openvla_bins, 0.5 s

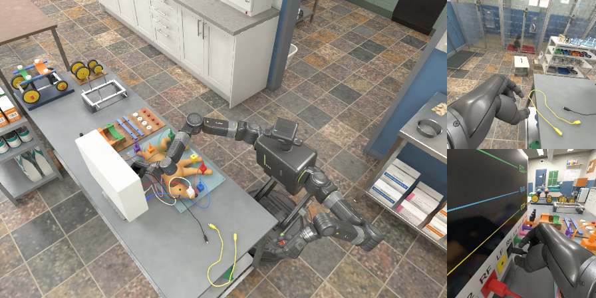R -469 143 1570, -66 69 32, -65 -73 24, 9, tips 13 30 124, 15 64 126, 7 44 69, -10 42 61, -21 39 55. L 204 391 1246, -63 23 74, 45 -66 60, 15, tips 15 -26 124, 15 -68 126, 6 -43 74, -10 -40 66, -21 -39 59. Base. Camera 1446, 5 -65 -76

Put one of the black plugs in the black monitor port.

128 127 129 127 127 129 6 129 131 129 128 123 128 128 127 131 128 126 131 128 127 130 128 128 128 128 128 128 40 128 128 128 128 128 128 128 128 128 128 128 128 128 128 128 128 128 128
